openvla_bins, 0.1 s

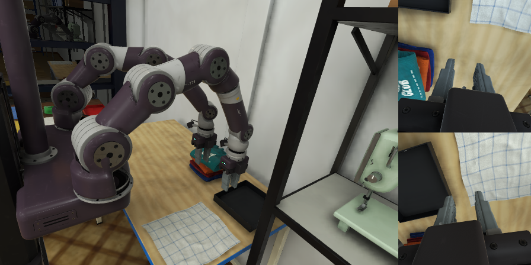R 112 194 856, -12 91 41, -82 14 -55, 32. L 12 116 992, -10 90 42, -82 16 -55, 32. Base. Camera 711, 11 -91 -41

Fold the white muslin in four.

128 128 128 128 128 128 88 128 128 128 128 128 128 86 114 117 128
